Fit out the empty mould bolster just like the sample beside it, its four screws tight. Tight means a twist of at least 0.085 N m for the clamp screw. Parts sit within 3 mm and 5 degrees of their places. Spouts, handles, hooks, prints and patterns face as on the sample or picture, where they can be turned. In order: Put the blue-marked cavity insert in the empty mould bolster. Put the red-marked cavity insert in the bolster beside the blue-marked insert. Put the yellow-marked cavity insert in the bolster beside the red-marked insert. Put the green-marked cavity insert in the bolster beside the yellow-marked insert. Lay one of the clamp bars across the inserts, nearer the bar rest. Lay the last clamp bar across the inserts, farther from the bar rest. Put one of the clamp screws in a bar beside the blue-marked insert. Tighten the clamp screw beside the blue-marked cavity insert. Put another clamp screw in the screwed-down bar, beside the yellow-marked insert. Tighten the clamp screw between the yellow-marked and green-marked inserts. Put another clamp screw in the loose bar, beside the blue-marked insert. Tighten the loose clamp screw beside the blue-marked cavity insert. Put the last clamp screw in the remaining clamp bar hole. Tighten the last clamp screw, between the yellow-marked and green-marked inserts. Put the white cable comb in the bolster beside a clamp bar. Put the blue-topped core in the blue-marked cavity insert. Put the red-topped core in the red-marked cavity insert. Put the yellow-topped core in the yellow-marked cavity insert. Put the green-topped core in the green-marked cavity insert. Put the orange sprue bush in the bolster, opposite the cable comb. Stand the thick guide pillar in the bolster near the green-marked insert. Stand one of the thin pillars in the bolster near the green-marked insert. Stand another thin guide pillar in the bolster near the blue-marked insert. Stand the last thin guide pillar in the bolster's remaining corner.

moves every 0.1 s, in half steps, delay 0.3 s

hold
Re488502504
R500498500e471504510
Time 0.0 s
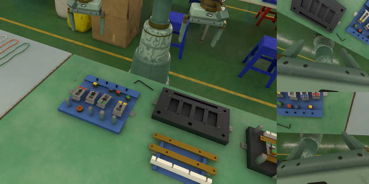C547 R462608430500600500400500509110e491561496 L565592401499600500400499509110e594553466

Re464504514
hold
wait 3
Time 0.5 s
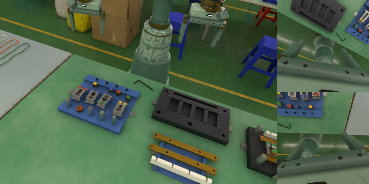C547 R462608430500600500400500509110e485562498 L565592401499600500400499509110e594554466

B501499497
B505497489
B510494477
R498502498 L498500498 B515491466
B519488456
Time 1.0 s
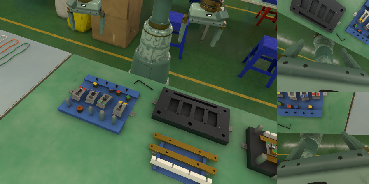C547 R461608430500600500401500510110e485562498 L564592400499600500401499511110e593554464

B523485448
B525484442
B527483438
B528482435
B528481435
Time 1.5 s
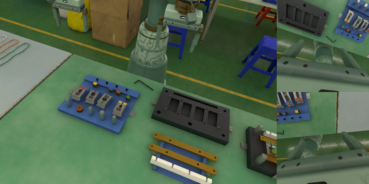C547 R440608436500600500404500527110e475562499 L536592389499600500404499528110e576554448

B527482437
B526483440
B524485446
B520487454
B516490464
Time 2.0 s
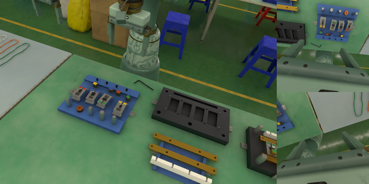C547 R413608451500600500413500549110e462562504 L495592382499600500413499550110e548554430

B511493475
B506496486
hold
hold
hold
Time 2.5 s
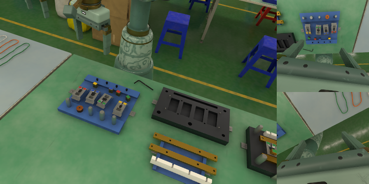C547 R400608461500600500419500559110e456562507 L473592383500600500420499560110e532553423

hold
hold
hold
hold
hold
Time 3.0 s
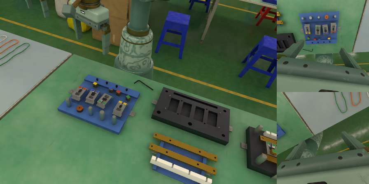C547 R400608461500600500419500559110e456562507 L474592383499600500420499560110e532554423

R500502500 L500502500
R500508500e500508500 L500508500e500508500
R500518500e500520500 L500518500e500520500
R501528502e498532501 L501528502e498532501
R501536502e500538500 L501538502e498540501
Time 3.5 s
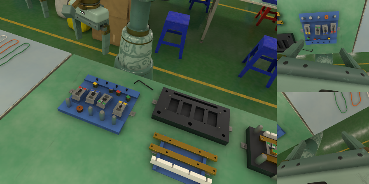C547 R400609461500600500419500559110e456562507 L474592383499600500420499560110e532554423

R500546500e502542499 L500546500e502542499
R500552500e505542496 L500552500e505544496
R500548500e505542496 L500548500e503542497
R500542500e502542499 L500542500e502542499
R500540500e500542500 L502540499e500542500
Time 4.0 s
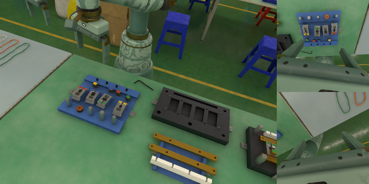C547 R401620461500600500419500559110e457572507 L474604383499600500420499560110e533564423

R501538502e498542501 L502538499e498542501
R501540502e498542501 L501540502e498542501
R500538500e498542501 L501538502e498542501
R500540500e499542498 L500540500e500542500
R500540500e500542500 L500540500e497542500
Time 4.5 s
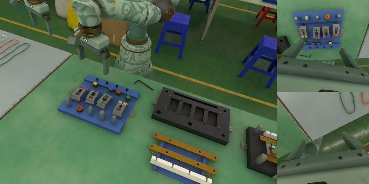C547 R401632461500600500419500559110e457584507 L474615383499600500420499560110e533576423

R501542502e500542500 L500542500e498542501
R501542502e500542500 L501542502e500542500
R500538500e499542498 L501538502e499542498
R500538500e497542500 L500538500e497544500
R500540500e500542500 L500540500e497544500
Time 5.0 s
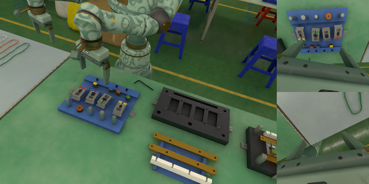C547 R401643461500600500419500559110e457595507 L474627383499600500420499560110e532588423

R501540502e500542500 L500540500e498544501
R501540502e500542500 L501542502e498544501
R500540500e499542498 L501540502e498544501
R500540500e499542498 L500538500e497544500
R500536500e497542503 L500536500e494542502
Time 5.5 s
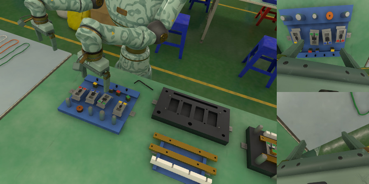C547 R401654461500600500419500559110e457607507 L474638383499600500420499560110e532599423

R500528500e494542505 L500528500e491542505
R500518500e493532504 L501518502e491532505
Re497516503 L500508500e496516501
hold
hold
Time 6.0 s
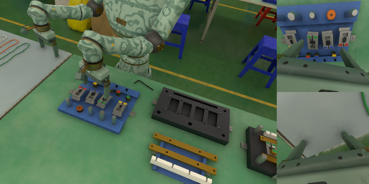C547 R400662461500600500419500559110e456617507 L474646383499600500420499560110e531611424

hold
hold
L498500501
L489492499498500504500
L471476496495502510500e497492481
L448456494493504514500e495486463
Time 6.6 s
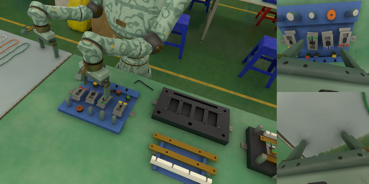C547 R400663461500600500419500559110e456618507 L474646383499600500420499560110e530611424

L430440494490506519500e492478447
L418428501490508522500e490470435
L415420514491510523500e491460424
L421420524492512522500e493450417
L435426534495510519500e496440412
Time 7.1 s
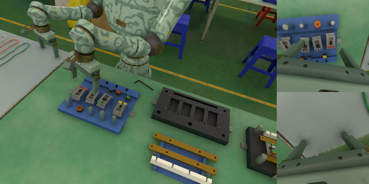C547 R400663461500600500419500559110e456618507 L459634382485599493423493563110e528606413

L454442539500508513500e499430409
L480462538504506505500e503420411
L505480530506500495500e510412416
L528496518509492489500e515408425
L548506504511484483500e521408432
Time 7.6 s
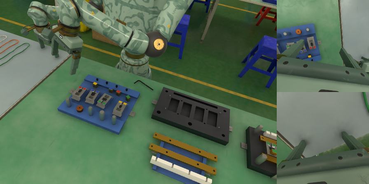C547 R400663461500600500419500559110e456618507 L444617391472596491430486570110e527589390

L560510491512476480500e525410443
L567512480512470480500e527416451
L567510475510468481500e530424461
L562508474509470482500e526436472
L552504477507474486500e523448481
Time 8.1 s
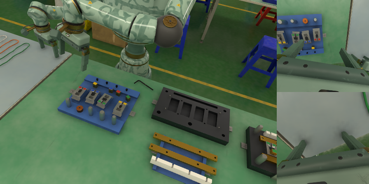C547 R400663461500600500420500559110e456618507 L456618391488599496417492556110e533565373

L540502482505478490500e520462486
L525500489503486495500e509478492
L512500495502494496500
hold
hold
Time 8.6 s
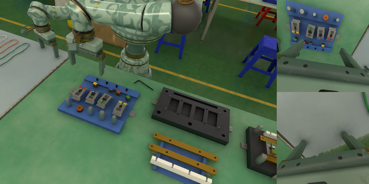C547 R401663461500600500420500559110e456618507 L468620385499600500407499536110e539553368

hold
L500514503500500500460
L500534503500498500460
L500554500500494500460
L500564500500490500475
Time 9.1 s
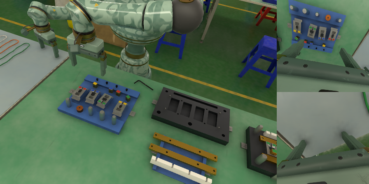C547 R401663461500600500419500559110e456618507 L469621385500600500406500535095e538553368

L501566502500492500500
L501558502498494501500
L501542502
L501528502
L502516499
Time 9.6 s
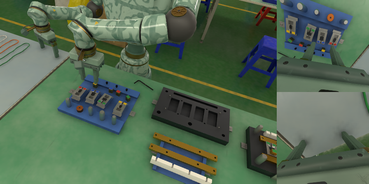C547 R400663461500600500419500559110e456618507 L469637385500600500404500529045e537563371

L500510500
hold
hold
hold
hold
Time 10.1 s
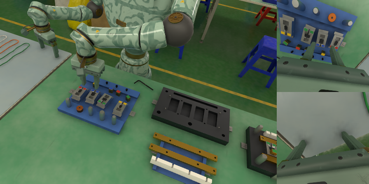C547 R400663461500600500419500559110e456618507 L469642385500600500404500529045e537566372

L503516500
L506532500
L507540502501500502500
L506542500
L504542499
L503542500
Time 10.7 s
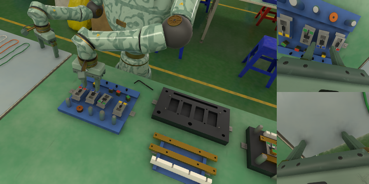C547 R400663461500600500419500559110e456618507 L469647385500600500404500529045e538569373

L501534502
L501522502
L500510500
hold
hold
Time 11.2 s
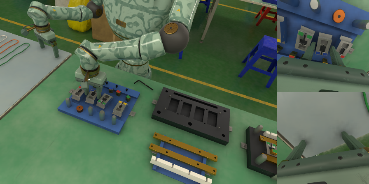C547 R400663461500600500419500559110e456618507 L470657385499600500404499529045e537575376

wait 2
L501500502500500500460
L501500502500500500460
L500498500500500500460
L500498500500500500490
L500498500500500500490
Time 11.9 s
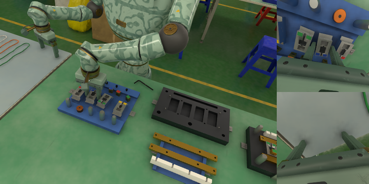C547 R400663461500600500419500559110e456618507 L470658385499600500404499528038e537575376

L500498500500500500490
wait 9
L501478502
L503456500
L516434497
L537426495
L568440490
L593464487502502499500
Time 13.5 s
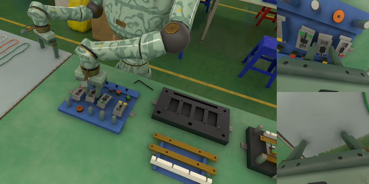C547 R400663461500600500419500559110e456618507 L471652385499600500404499529038e540571373

L606484484
L606492484500502500500
L605496485
L606496484502502499500
L606498484
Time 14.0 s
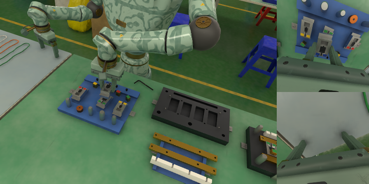C547 R401663461500600500419500559110e456618507 L492641381499600500404499530038e563563368

L606498484499502498500
L606496484499502498500
L606496484
L605498485502502499500
L605496485
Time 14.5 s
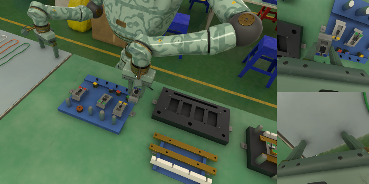C547 R401663461500600500419500559110e456618507 L520641377499600500405499531038e591558374

L606496484499502498500
L604496483499502498500
L605496485
L605496485499502498500
L606496484
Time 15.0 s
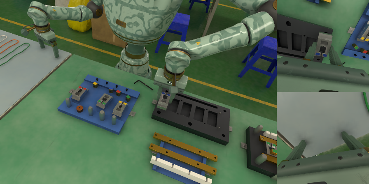C547 R401663461500600500419500559110e456618507 L549642372499600500406499533038e612548387

L604496483502502499500
L604500483502502499500
L599504484499502498500e525482539
L588510486e518488527
L570514490e509494516
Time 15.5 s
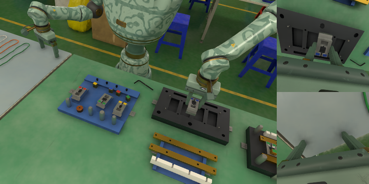C547 R401663461500600500419500559110e456618507 L577642367499600501406499535038e624539400

Re500500500 L545516494e501498502
L524518498
L509510498
L503508503
hold
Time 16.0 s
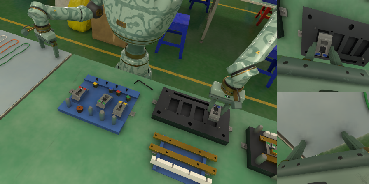C547 R401663461500600500419500559110e456618507 L596646364500600500406500535038e626537403

hold
hold
L499498498
L497502497500500503500
L499506498
L498508501
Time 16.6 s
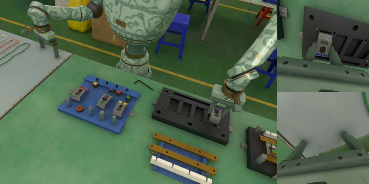C547 R401663461500600500419500559110e456618507 L597648364500600500406500535038e625538402

L498508501
L500506500
L500506500
L498506501
L498506501
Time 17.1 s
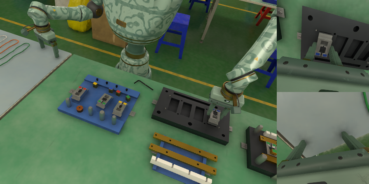C547 R401663461500600500419500559110e456618507 L596651364499600500406499535038e624540400

L500506500
L501506502
L500506500
L498504501
hold
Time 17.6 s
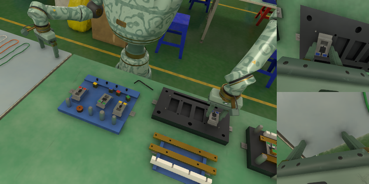C547 R401663461500600500419500559110e456618507 L596654364499600500406499535038e623541399

L498496501
hold
hold
L501500502500500500510
L501500502500500500508
hold
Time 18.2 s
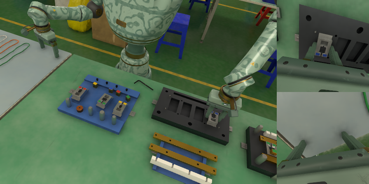C547 R401663461500600500419500559110e456618507 L596655364499600500406499535038e623541398

L500498500
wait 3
R500500500
L500494500
L500480500
L498460501
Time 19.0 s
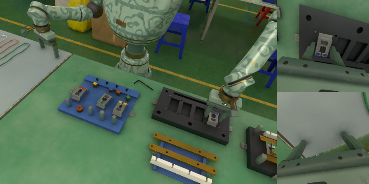C547 R401663461500600500419500559110e456618507 L596655364499600500406499535046e623541398

L497436503
L480426504
L437440512
L395462518
L375482519
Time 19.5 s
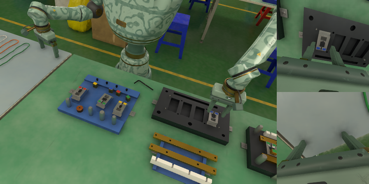C547 R401663461500600500419500559110e456618507 L595643364499600500406499535046e627536405

L372494522
L370498523
L373498523
L372500522
L372500522e419548432
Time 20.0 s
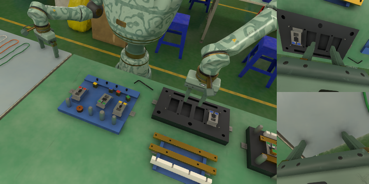C547 R401663461500600500419500559110e456618507 L563637370499600500406499535046e619542394

L373500523e406540432
L372498522
L373500523
L373500523
L375498522
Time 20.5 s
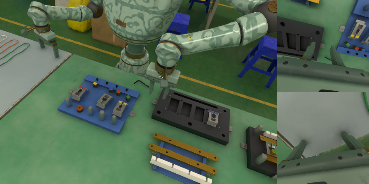C547 R401663461500600500419500559110e456618507 L529637376500600500406500535046e596555376

L373498523
L373500523
L373500523
L373500523
L375504522
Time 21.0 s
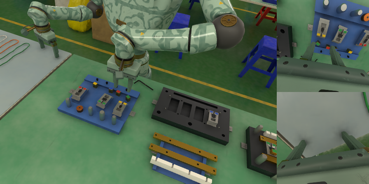C547 R401663461500600500419500559110e456618507 L494637382500600500406500535046e563563368

L383512520
L399524517
L425536513
L452542509
L479538502
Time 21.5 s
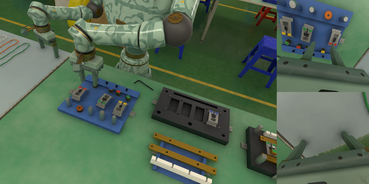C547 R400663461500600500419500559110e456618507 L462640388500600501406500535046e532567374

L494528500
L502516499
hold
hold
hold
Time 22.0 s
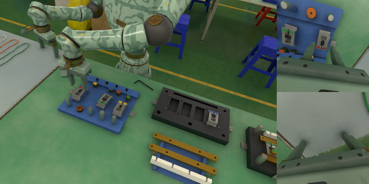C547 R401663461500600500419500559110e456618507 L455648389499600500406499535046e525572380

hold
L500514500
L500528500
L500534500
L500532500500502500500
L501524502
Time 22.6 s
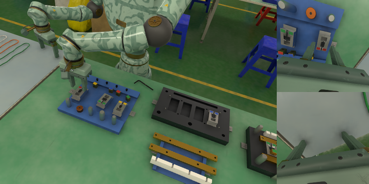C547 R400663461500600500419500559110e456618507 L455652389499600500406499535046e525574381

L501516502
hold
L500502500
hold
hold
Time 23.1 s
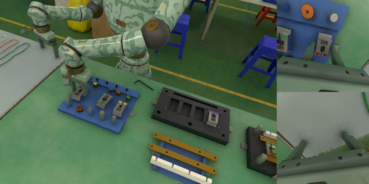C547 R400663461500600500419500559110e456618507 L455657389499600500407499536046e524577383

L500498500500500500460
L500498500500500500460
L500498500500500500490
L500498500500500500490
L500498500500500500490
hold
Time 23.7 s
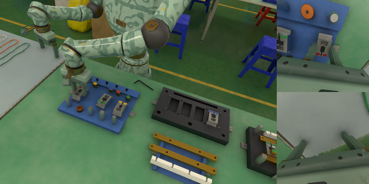C547 R400663461500600500419500559110e456618507 L455657389499600500407499536038e524577383

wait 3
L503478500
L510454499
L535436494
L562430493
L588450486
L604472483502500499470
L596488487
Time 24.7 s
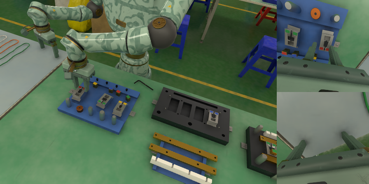C547 R400663461500600500419500559110e456618507 L462646388499600500407499536030e532571376

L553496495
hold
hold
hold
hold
